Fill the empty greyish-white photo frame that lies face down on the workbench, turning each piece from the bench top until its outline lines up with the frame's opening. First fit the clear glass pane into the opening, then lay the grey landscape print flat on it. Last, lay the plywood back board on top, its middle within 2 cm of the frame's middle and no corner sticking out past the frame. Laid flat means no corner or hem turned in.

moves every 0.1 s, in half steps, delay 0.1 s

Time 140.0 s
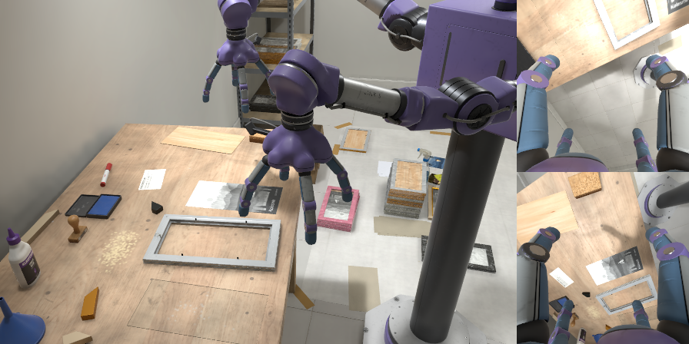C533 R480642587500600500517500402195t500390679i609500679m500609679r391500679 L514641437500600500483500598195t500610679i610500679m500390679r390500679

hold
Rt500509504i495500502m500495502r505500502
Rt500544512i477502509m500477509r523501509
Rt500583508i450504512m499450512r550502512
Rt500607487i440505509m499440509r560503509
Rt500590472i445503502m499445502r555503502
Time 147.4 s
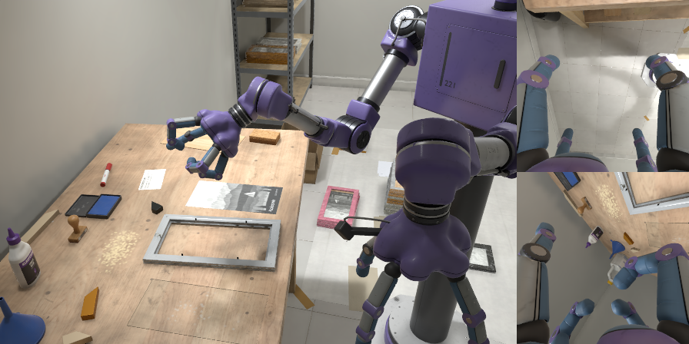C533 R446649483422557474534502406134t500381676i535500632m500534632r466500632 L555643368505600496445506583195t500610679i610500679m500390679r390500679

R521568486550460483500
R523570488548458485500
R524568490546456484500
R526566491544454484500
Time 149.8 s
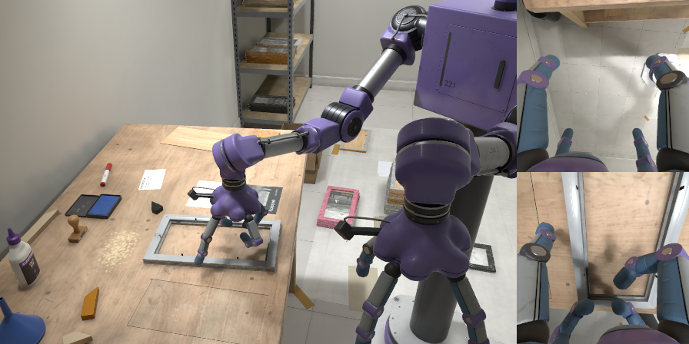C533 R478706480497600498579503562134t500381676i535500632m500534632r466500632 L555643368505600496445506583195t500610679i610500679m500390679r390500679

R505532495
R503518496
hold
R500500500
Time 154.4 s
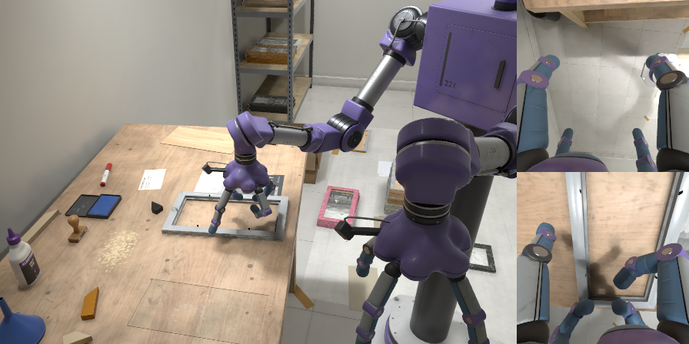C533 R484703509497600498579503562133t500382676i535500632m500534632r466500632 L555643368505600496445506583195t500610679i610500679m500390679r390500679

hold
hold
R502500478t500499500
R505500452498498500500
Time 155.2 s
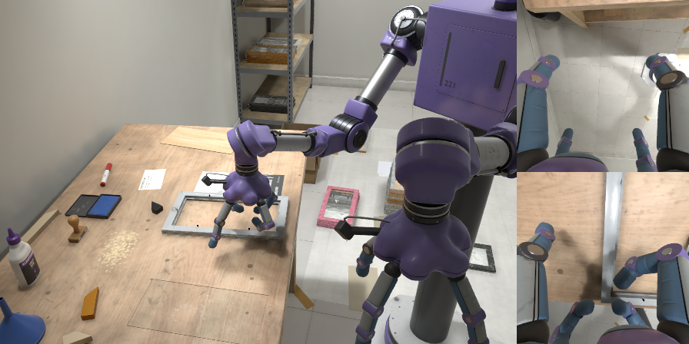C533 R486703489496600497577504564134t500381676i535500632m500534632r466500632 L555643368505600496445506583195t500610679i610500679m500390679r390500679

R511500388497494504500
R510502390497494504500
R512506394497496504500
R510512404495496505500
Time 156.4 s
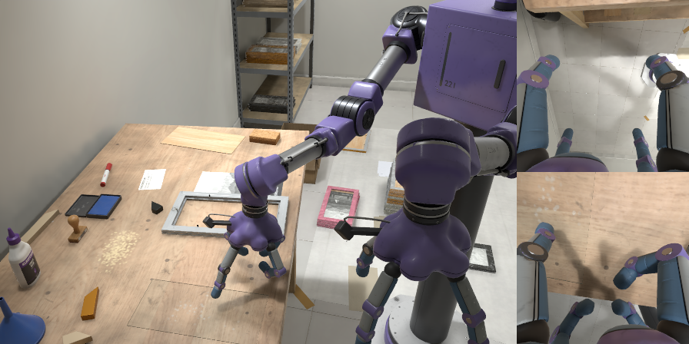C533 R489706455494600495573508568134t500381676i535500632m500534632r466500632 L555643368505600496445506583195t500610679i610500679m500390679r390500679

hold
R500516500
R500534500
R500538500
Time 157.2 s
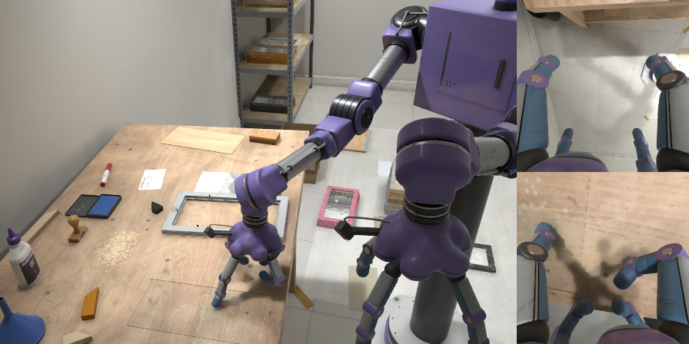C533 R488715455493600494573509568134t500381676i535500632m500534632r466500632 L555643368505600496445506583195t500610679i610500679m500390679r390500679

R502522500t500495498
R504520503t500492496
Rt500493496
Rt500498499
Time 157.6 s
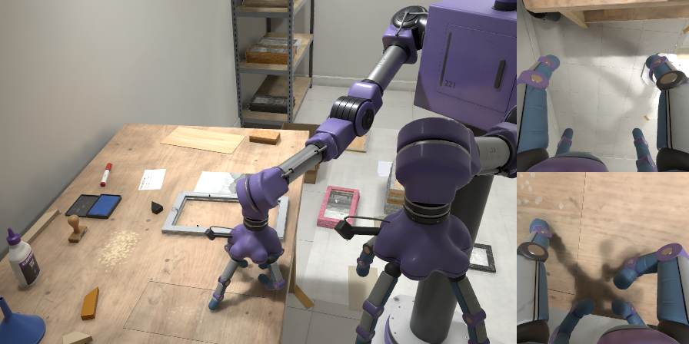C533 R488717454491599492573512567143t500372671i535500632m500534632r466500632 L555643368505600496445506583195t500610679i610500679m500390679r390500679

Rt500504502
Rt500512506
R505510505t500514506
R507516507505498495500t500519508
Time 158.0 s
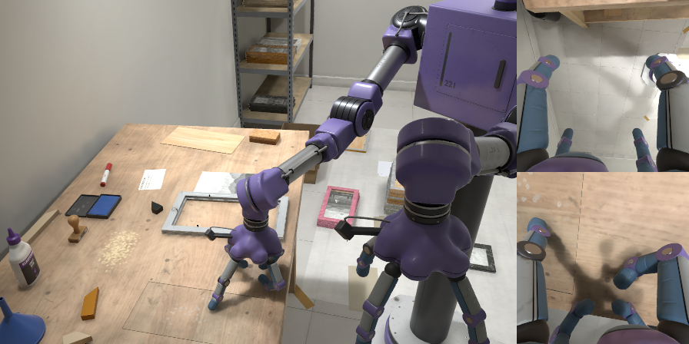C533 R488717454491599492573512567141t500374672i535500632m500534632r466500632 L555643368505600496445506583195t500610679i610500679m500390679r390500679

R511518518505494493500t500522509
R518516534508490491500t500523511
R524516545510486490500t500516509
R527516550512484488500t500512507
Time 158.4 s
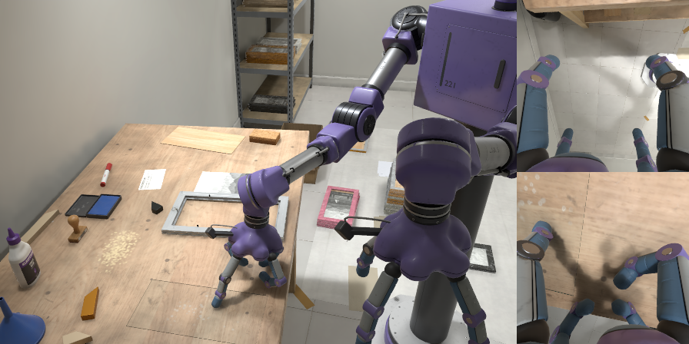C533 R489716458491599491569513572136t500379675i535500632m500534632r466500632 L555643368505600496445506583195t500610679i610500679m500390679r390500679

R525516551513482486500t500512507
R523514551515482486500t500512507
R523514551515482486500t500514508
R523512549515482486500t500517508
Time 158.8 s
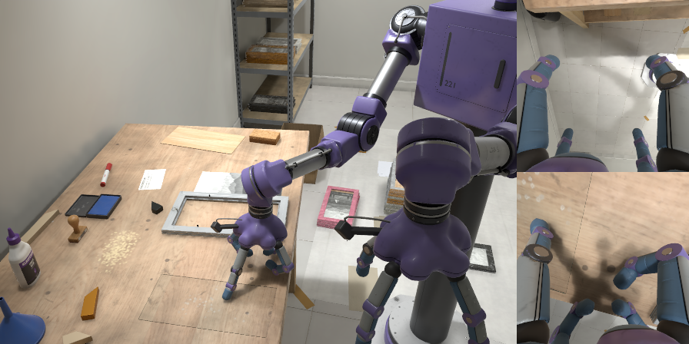C533 R493716467495600493560509580141t500373672i535500632m500534632r466500632 L555643368505600496445506583195t500610679i610500679m500390679r390500679

R521512549515482486500t500505502
R521514549515482486500t500496496
R521512549515482486500t500499497
R520506546512482488500t500511504
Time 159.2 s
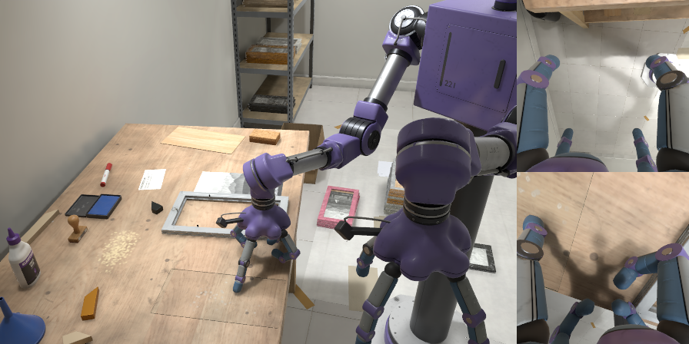C533 R497716476500600496550504586150t500365666i535500632m500534632r466500632 L555643368505600496445506583195t500610679i610500679m500390679r390500679

R520504546512482490500t500519510
R519504548512482490500
R519506548512482490500
R517510548512482490500t500513507
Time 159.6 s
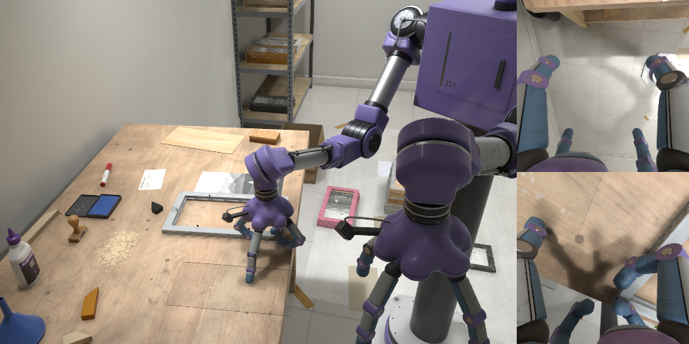C533 R501714485503600498539501592142t500372669i535500632m500534632r466500632 L555643368505600496445506583195t500610679i610500679m500390679r390500679

R518510546514482490500
R517510542514484490500
R513504529514488492500
R507494516
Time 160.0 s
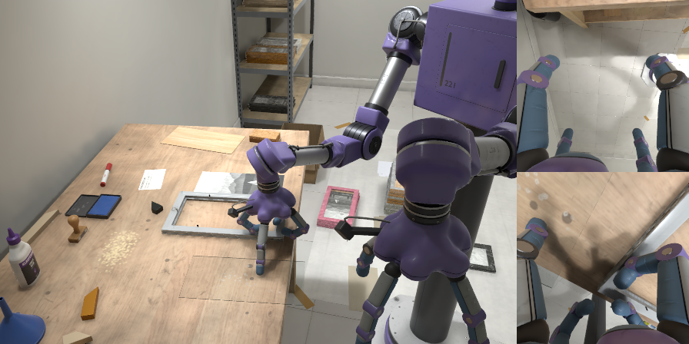C533 R504713492506600500530498595141t500374670i535500632m500534632r466500632 L555643368505600496445506583195t500610679i610500679m500390679r390500679

R502482502
R499476496
R499470494504500501500
R500466492495500507500
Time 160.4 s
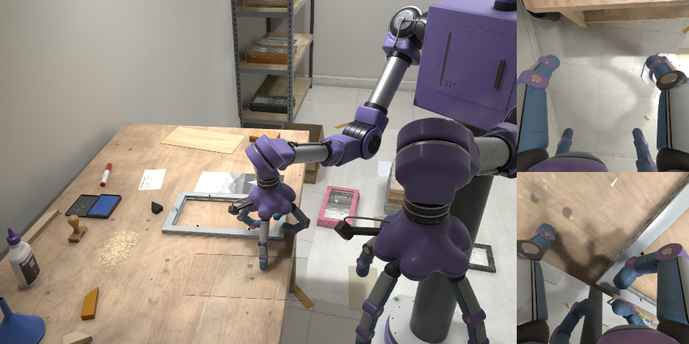C533 R504708491507600503529495596131t500384676i535500632m500534632r466500632 L555643368505600496445506583195t500610679i610500679m500390679r390500679

R498460489490500512500
R497448483488500512500
R495444481490500510500
R497454485492500509500
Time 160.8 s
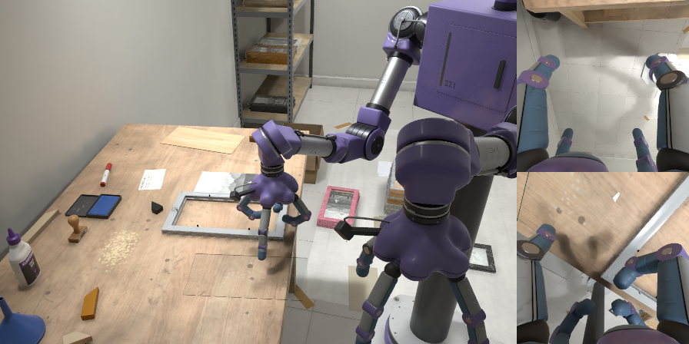C533 R503698488499600495529505596131t500384676i535500632m500534632r466500632 L555643368505600496445506583195t500610679i610500679m500390679r390500679

R498472491495500505500
hold
hold
hold
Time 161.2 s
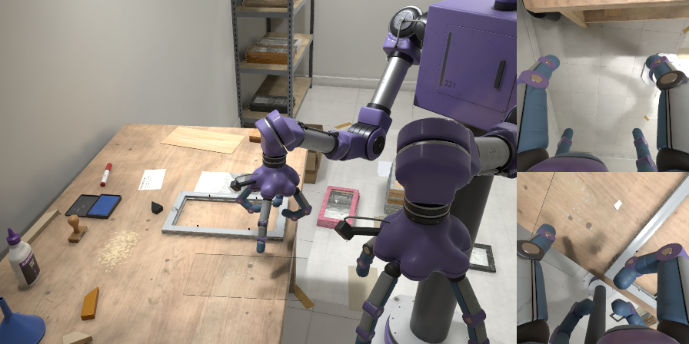C533 R503694487496600493529508595131t500384676i535500632m500534632r466500632 L555643368505600496445506583195t500610679i610500679m500390679r390500679

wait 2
Ri502500506m500501505r498500506
Rt500502501i520500530m500512525r480500529
Rt500503502i563500543m500540544r440500544
Rt500505503i593500525m500559540r402500522
Rt500503502i586500495m500556520
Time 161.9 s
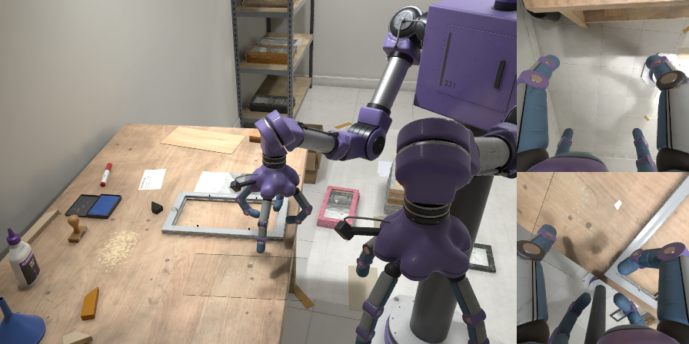C533 R503694487496600493529508595153t500386677i574501673m500559669r428500674 L555643368505600496445506583195t500610679i610500679m500390679r390500679

Rr454500485
Ri520499487m500519498r483500489
Ri509500494r489500492
Ri504500498
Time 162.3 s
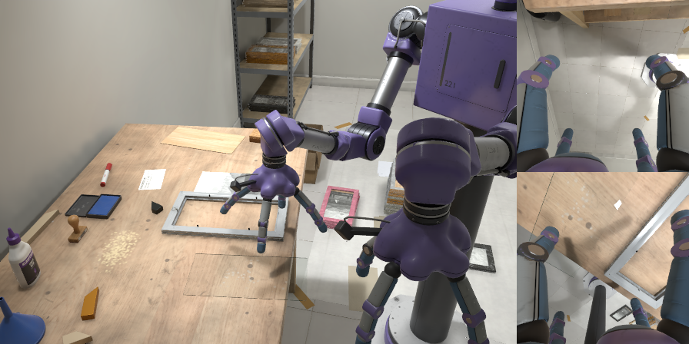C533 R503694487496600493529508595195t500389679i643500660m500606679r361500663 L555643368505600496445506583195t500610679i610500679m500390679r390500679

Rt500502500i502500499r495500496
R498500498498504500500t500514500m500488500
R499500496498510500500
R497500493500520500500t500511500m500489500
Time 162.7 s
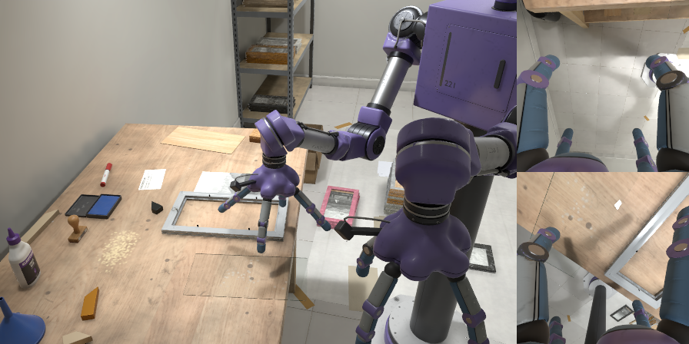C533 R502694487496600492531508595185t500398679i646500658m500602679r354500658 L555643368505600496445506583195t500610679i610500679m500390679r390500679

R496500489500530500500t500506500
R494498487498536498500t500505500m500496500
R494500487498538498500t500504500m500495500
R496500487498538500500t500499500
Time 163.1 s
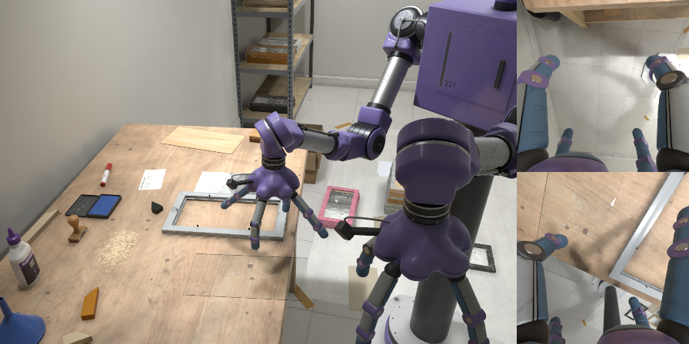C533 R501694485496600493551508585167t500407679i646500658m500594679r354500657 L555643368505600496445506583195t500610679i610500679m500390679r390500679

R496500487498538500500t500501500
R494500487498538498500m500495500r501500501
R494500487500538498500t500511501i497500503m500482501r504500504
R494498487500538500500t500503501i499500500m500494501r501500501
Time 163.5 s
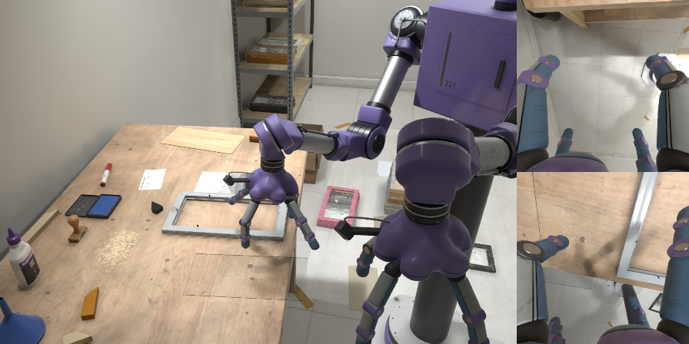C533 R500694482495600494574508567160t500409679i646500658m500589679r354500658 L555643368505600496445506583195t500610679i610500679m500390679r390500679

R496500487498538500500t500498500i500500499m500505500r499500499
R494500487498538500500t500495499i502500498m500511499r498500498
R494500487498536498500
R494500487498536498500r498500498
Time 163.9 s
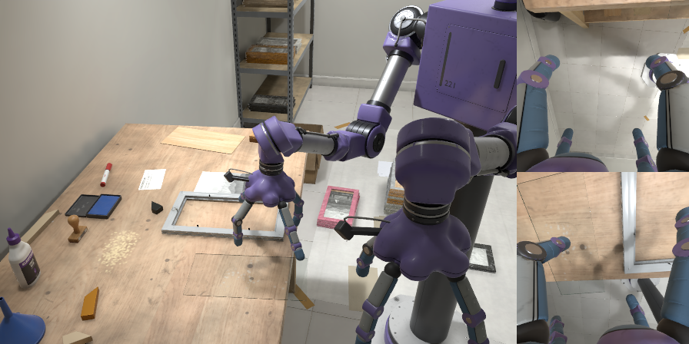C533 R499694479494600495589508544160t500410679i646500657m500589679r356500659 L555643368505600496445506583195t500610679i610500679m500390679r390500679

R494500487498538500500r497500497
R494500487500538500500
R494498487500538498500
R496500487498536498500
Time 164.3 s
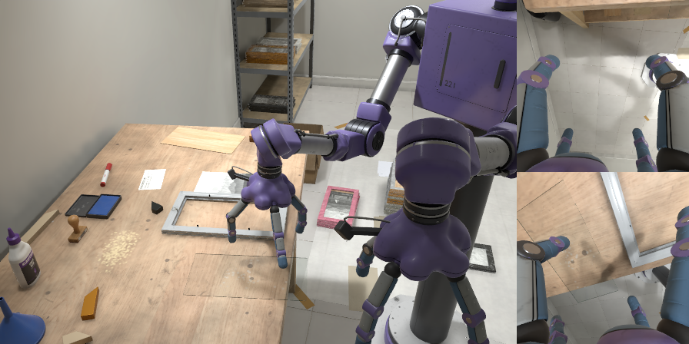C533 R498694476494600496598507518162t500409679i646500657m500591679r357500660 L555643368505600496445506583195t500610679i610500679m500390679r390500679

R496500487498536500500
R494500487498538500500
R494500487498538500500
R494500487498538498500
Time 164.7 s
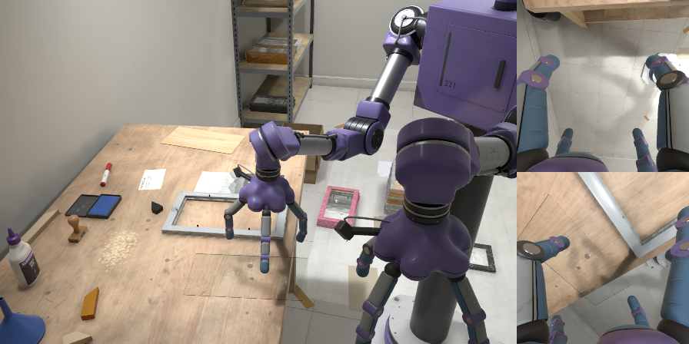C533 R497694473494600496599506489162t500409679i646500657m500591679r357500660 L555643368505600496445506583195t500610679i610500679m500390679r390500679

R494498487498538498500
R494498487498536498500
R496502487500536500500
R494500487500538500500
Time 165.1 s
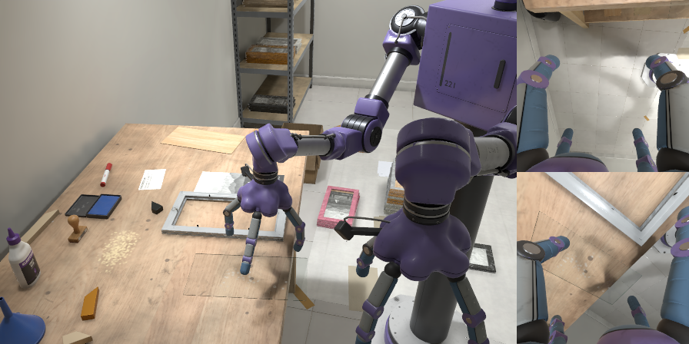C533 R496694471494600497593504463162t500409679i646500657m500591679r357500660 L555643368505600496445506583195t500610679i610500679m500390679r390500679

R494500487498538500500
R494500489498538498500
R494500487498538498500
R494498487498536500500
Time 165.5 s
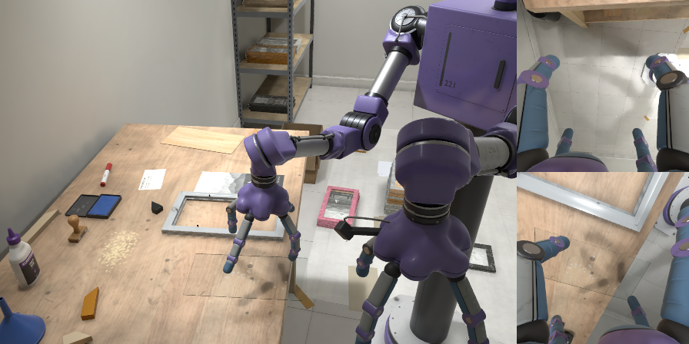C533 R494694468495600498578503438162t500409679i646500657m500591679r357500660 L555643368505600496445506583195t500610679i610500679m500390679r390500679

R494500487498536500500
R494498487498538498500
R494500487498538498500
R494500487498536500500
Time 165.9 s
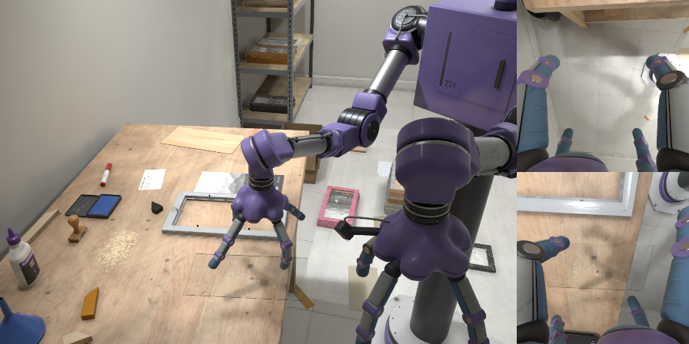C533 R493694465496600499558502419162t500409679i646500657m500591679r357500660 L555643368505600496445506583195t500610679i610500679m500390679r390500679

R494500487498536500500
R494504487500538498500
R494508487500538498500
R494514487498538498500
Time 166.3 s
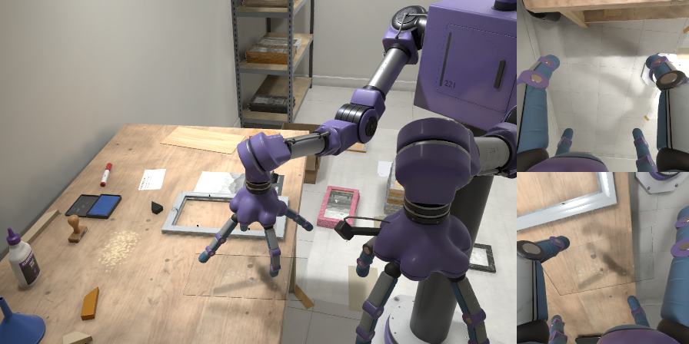C533 R492695463496600500533501406162t500409679i646500657m500591679r357500660 L555643368505600496445506583195t500610679i610500679m500390679r390500679

R494518487498538500500
R494522489498536500500
R494522487498536500500
R494518489498534500500
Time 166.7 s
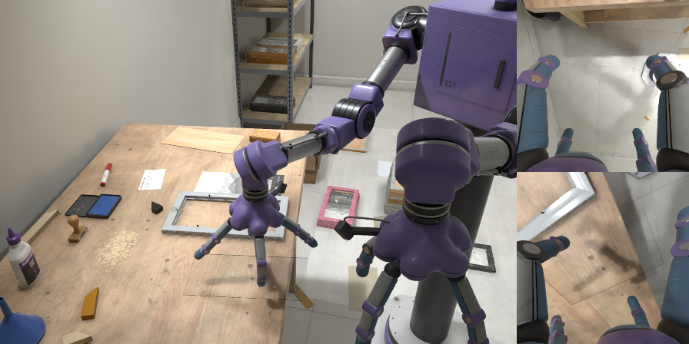C533 R491699460497600500506500400162t500409679i646500657m500591679r357500660 L555643368505600496445506583195t500610679i610500679m500390679r390500679

R498514489498526500500
R499508494498516500500
hold
hold
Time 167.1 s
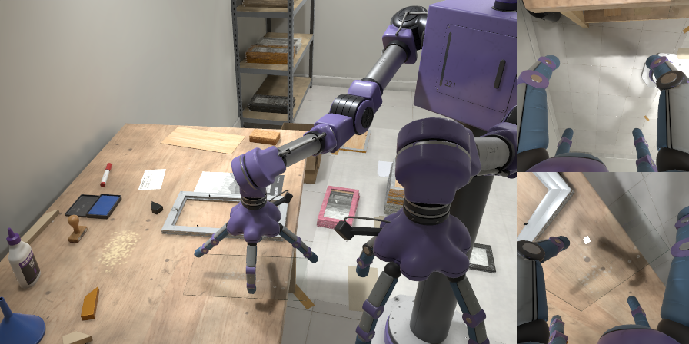C533 R490702458498600500489499401162t500409679i646500657m500591679r357500660 L555643368505600496445506583195t500610679i610500679m500390679r390500679

R500500500
hold
hold
R500516500
R500532500
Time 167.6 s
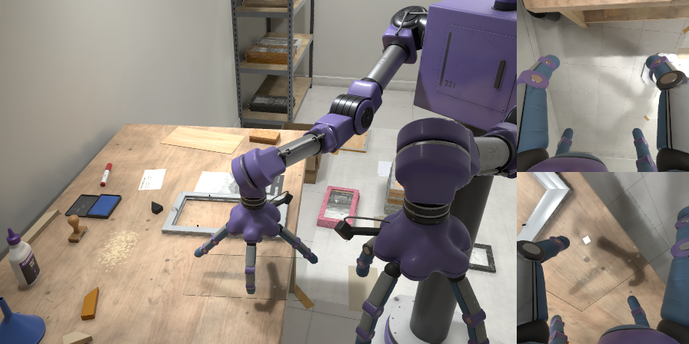C533 R490702458497600499489499401162t500409679i646500657m500591679r357500660 L555643368505600496445506583195t500610679i610500679m500390679r390500679

R502538500
R500532500
R500526500
R500518500
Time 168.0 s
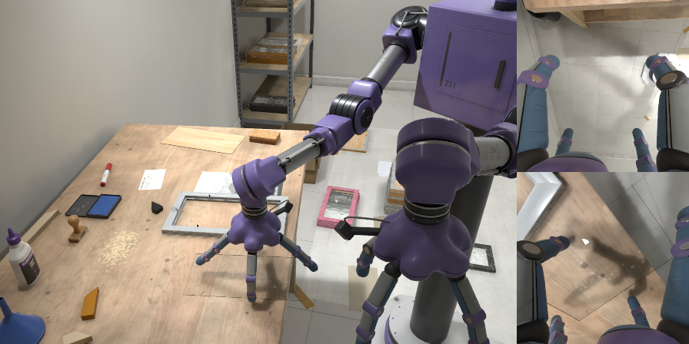C533 R490710458498600500490499401162t500409679i646500657m500591679r357500660 L555643368505600496445506583195t500610679i610500679m500390679r390500679

R500510498
hold
hold
hold
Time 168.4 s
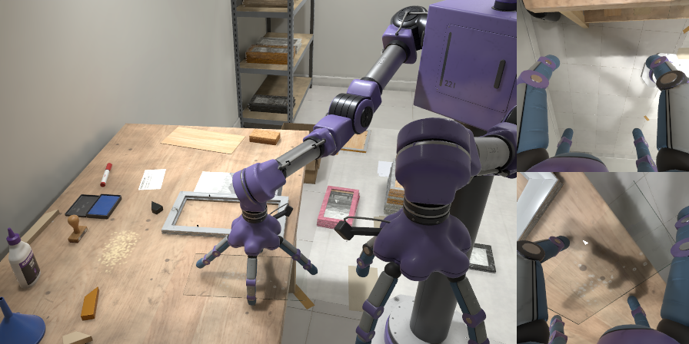C533 R490711458498600499490499401162t500409679i646500657m500591679r357500660 L555643368505600496445506583195t500610679i610500679m500390679r390500679

hold
R500502500
R500506500
R500508500
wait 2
